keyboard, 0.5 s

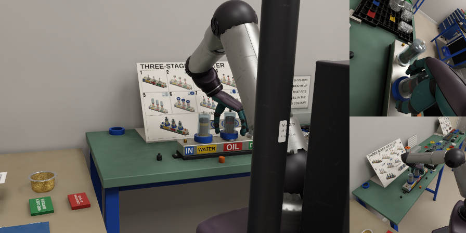R 186 335 1218, -1 100 0, 100 1 -7, 64, tips 15 7 124, 21 86 125, 4 86 125, -12 86 121, -28 88 109. Base. Camera 409, 0 23 97, 100 -2 0

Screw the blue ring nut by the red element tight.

> a4 s2 q55
